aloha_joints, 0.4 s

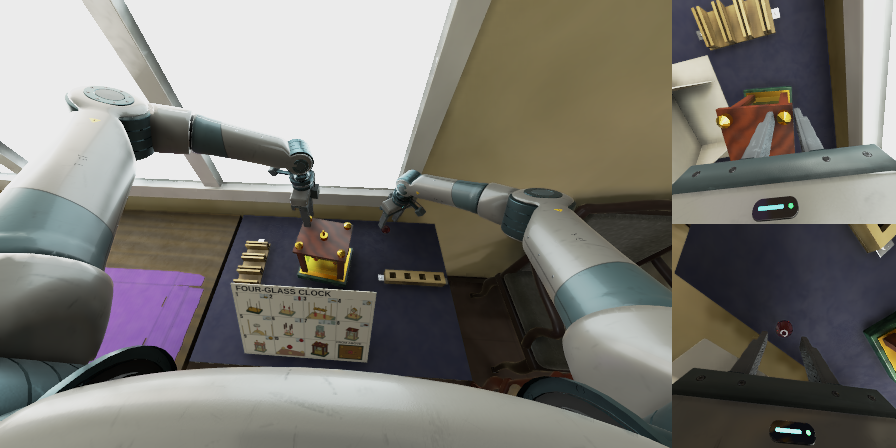R joints 66 24 -98 65 -105 57 13, 710 -179 855, 12 8 -99, -54 84 0, 60. L joints 90 27 -116 98 86 -64 -22, 595 131 1005, 0 0 -100, 100 -7 0, 37. Torso joints 916. Base. Camera 131 5 1631, 58 4 -81, 7 -100 0
[1.570, 0.473, -2.028, 1.709, 1.502, -1.113, -0.390, 0.29, 1.153, 0.428, -1.709, 1.126, -1.839, 0.993, 0.220, 0.47, 0.916, 0.000, 0.000, 0.000]

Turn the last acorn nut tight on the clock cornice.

[1.550, 0.477, -2.001, 1.705, 1.485, -1.135, 0.605, 0.29, 1.151, 0.426, -1.709, 1.122, -1.839, 0.991, 0.218, 0.47, 0.917, 0.000, 0.000, 0.000]
